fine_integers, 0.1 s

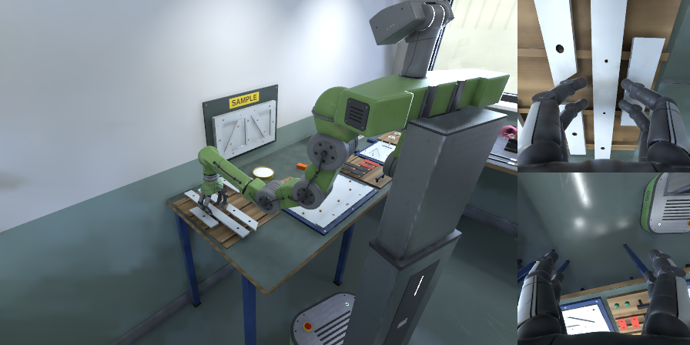R 149 -601 129, 0 0 -100, 0 100 0, 126, tips 18 -74 147, 18 74 147, -18 74 147, -18 -74 147. L 514 421 41, 0 0 -100, -29 96 0, 49, tips 18 33 146, 18 -32 147, -18 -32 146, -18 33 147. Base. Camera -451 717 809, 76 -41 -51, -47 -88 0
14935,-60102,12936,-7,-31398,0,12610,1844,-7384,14667,1842,7368,14672,-1842,7367,14672,-1842,-7366,14673,51426,42133,4053,4546,-31063,26,4882,1823,3270,14635,1842,-3212,14675,-1842,-3217,14641,-1842,3295,14660,0,0,0

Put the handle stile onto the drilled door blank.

14965,-60078,12923,-2,-31403,-32,12610,1844,-7381,14669,1842,7362,14674,-1842,7362,14674,-1842,-7362,14675,51511,41877,2894,4478,-31036,78,4938,1823,3300,14633,1842,-3299,14675,-1842,-3306,14641,-1842,3297,14683,2,9,2
